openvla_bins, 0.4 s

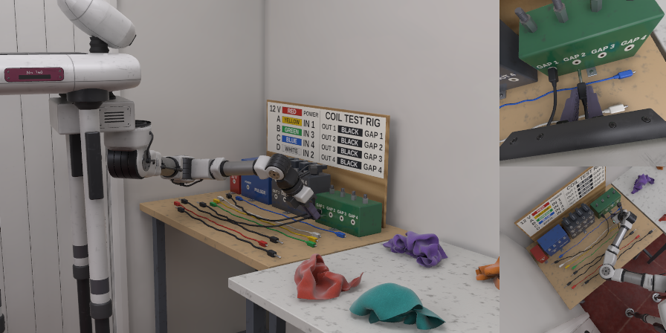R 208 155 2136, 54 69 48, 53 17 -83, 15. Base. Camera 617, 0 -98 -19

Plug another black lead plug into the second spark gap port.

128 129 129 127 126 127 0 128 128 128
